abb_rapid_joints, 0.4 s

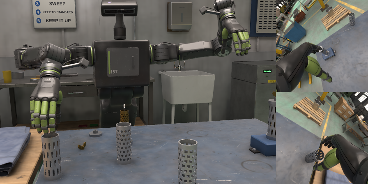R joints 91 44 -86 71 -114 65 -138, 660 -308 163, 0 1 -100, 99 -17 0, 82, tips 15 -1 125, 21 95 125, 4 95 125, -12 95 122, -27 95 107. L joints 104 71 -65 101 83 -95 28, 462 379 351, -1 0 -100, -100 -1 1, 96, tips 15 12 123, 21 -106 124, 4 -106 125, -13 -107 122, -28 -104 102. Torso joints 433. Base. Camera 1477 -245 394, -96 22 -18, 23 97 -1
T_ROB_R: MoveAbsJ [90.9,43.8,-86.1,71.3,-114.2,64.9,-138.4], vmax, fine, tool0;
T_ROB_R: g_MoveTo 81.6;
T_ROB_R: Set_thumb [14.8,-1.4,124.8];
T_ROB_R: Set_index [21.2,95.2,125.3];
T_ROB_R: Set_middle [3.8,95.1,125.4];
T_ROB_R: Set_ring [-12.5,95.4,121.9];
T_ROB_R: Set_little [-27.2,95.2,106.9];
T_ROB_L: MoveAbsJ [104.0,70.7,-64.5,100.6,83.3,-95.4,28.4], vmax, fine, tool0;
T_ROB_L: g_MoveTo 96.0;
T_ROB_L: Set_thumb [15.1,12.0,123.1];
T_ROB_L: Set_index [21.1,-105.7,124.2];
T_ROB_L: Set_middle [4.0,-106.2,125.3];
T_ROB_L: Set_ring [-12.5,-106.9,121.5];
T_ROB_L: Set_little [-28.1,-104.4,102.2];
Set_torso [433.0];
Set_base [0.0,0.0,0.0];

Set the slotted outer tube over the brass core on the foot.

T_ROB_R: MoveAbsJ [89.2,44.0,-86.4,70.2,-114.7,62.8,-139.0], vmax, fine, tool0;
T_ROB_R: g_MoveTo 73.1;
T_ROB_R: Set_thumb [14.8,1.6,124.8];
T_ROB_R: Set_index [21.1,88.5,125.3];
T_ROB_R: Set_middle [3.8,90.1,125.4];
T_ROB_R: Set_ring [-12.5,91.4,121.9];
T_ROB_R: Set_little [-27.2,89.1,108.9];
T_ROB_L: MoveAbsJ [104.0,70.6,-64.5,100.6,83.3,-95.4,28.4], vmax, fine, tool0;
Set_base [0.2,0.0,0.0];
